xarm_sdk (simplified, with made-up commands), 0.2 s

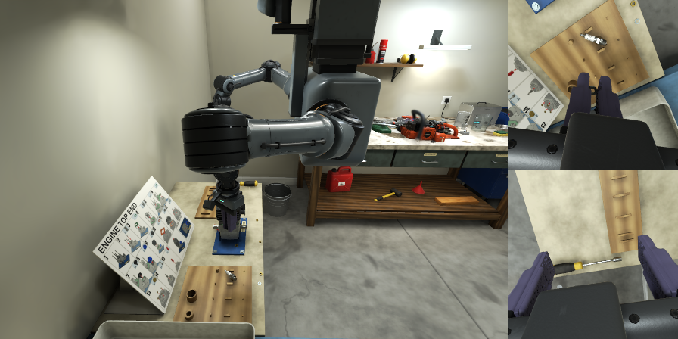R 400 -325 301, 0 26 -97, 100 0 -1, 94. L 315 200 239, 0 0 -100, -75 66 0, 11. Base. Camera 228 833 772, 1 -89 -46, -100 -2 0
right.set_servo_cartesian([400.3, -325.0, 301.5, -179.7, -14.9, 89.8])
right.set_gripper_position(850)
left.set_servo_cartesian([315.0, 199.6, 239.4, -179.7, 0.0, -131.0])
left.set_gripper_position(95)
base.move(0.0, 0.0, 0.0)

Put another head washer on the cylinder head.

right.set_servo_cartesian([400.2, -325.2, 301.5, -179.7, -15.0, 89.8])
left.set_servo_cartesian([308.5, 148.3, 244.5, -179.7, -0.1, -141.8])
left.set_gripper_position(71)
